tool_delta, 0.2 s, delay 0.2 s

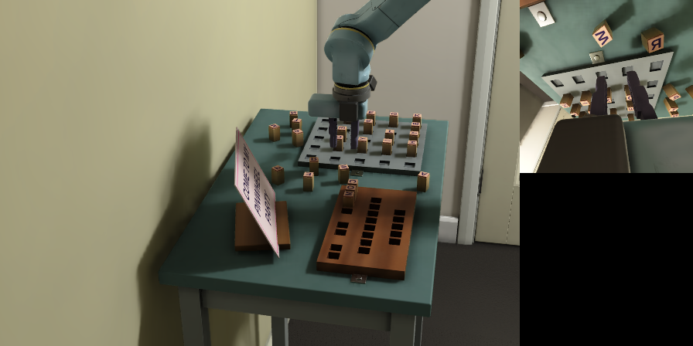R 149 634 1322, 1 100 -1, -97 1 25, 27. Camera 1516, -2 47 89, 100 4 0

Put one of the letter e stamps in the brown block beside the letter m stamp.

R412518499499500500500
